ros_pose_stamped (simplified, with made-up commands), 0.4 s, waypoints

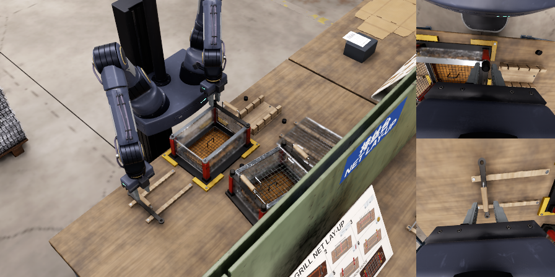R 393 -467 108, 0 1 -100, 0 100 1, 35. L 288 20 153, 0 0 -100, 0 100 0, 26. Base. Camera 1244 -926 1430, -48 46 -75, 71 70 -4
right_pose: {position: {x: 0.3926, y: -0.4667, z: 0.1079}, orientation: {x: 0.001, y: 1.000, z: 0.003, w: 0.001}}
right_gripper: {position: 0.0355}
left_pose: {position: {x: 0.2883, y: 0.0203, z: 0.1527}, orientation: {x: -0.002, y: -1.000, z: -0.001, w: 0.000}}
left_gripper: {position: 0.0261}
base: {forward: 0.0000, left: 0.0000, turn_left: 0.000}

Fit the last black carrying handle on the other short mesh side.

right_pose: {position: {x: 0.3935, y: -0.4678, z: 0.0963}, orientation: {x: 0.001, y: 1.000, z: 0.003, w: 0.001}}
left_pose: {position: {x: 0.2888, y: 0.0200, z: 0.1569}, orientation: {x: 0.002, y: -1.000, z: -0.004, w: 0.002}}
base: {forward: 0.0005, left: 0.0004, turn_left: 0.000}
